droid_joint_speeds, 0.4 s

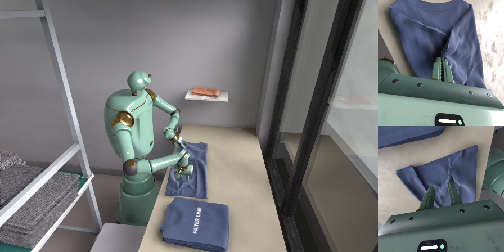R joints 52 55 -53 99 108 -104 -22, 462 -301 910, 0 18 -98, -100 0 0, 32. L joints 50 35 -95 124 56 -132 24, 366 165 842, 55 27 -79, 80 -46 40, 3. Torso joints 362. Base. Camera 676 -1376 1877, -15 87 -47, 98 17 1

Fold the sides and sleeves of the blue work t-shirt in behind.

[0.00, 0.00, 0.00, 0.00, 0.00, 0.00, 0.00, 0.71, -0.03, 0.00, -0.02, -0.01, -0.07, -0.02, 0.05, 1.00, 0.000, 0.000, 0.000, 0.000]
